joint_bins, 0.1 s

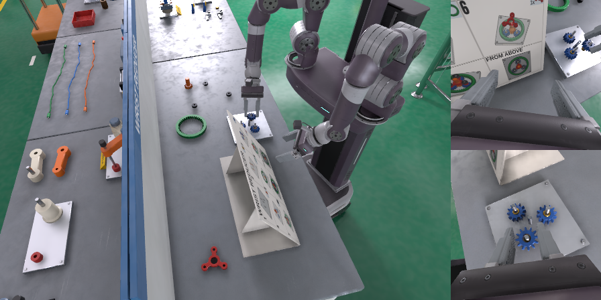R joints 31 -4 81 100 90 42 4, 318 -169 54, 39 55 -74, 83 -56 2, 40. L joints 8 -4 63 116 116 43 7, 355 93 112, 44 -56 -71, -78 -62 1, 94. Torso joints 702. Base. Camera 873 603 974, -30 -56 -77, -85 52 -4

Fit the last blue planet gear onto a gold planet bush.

128 127 128 129 128 128 128 1 128 128 128 128 128 128 128 255 128 128 128 128
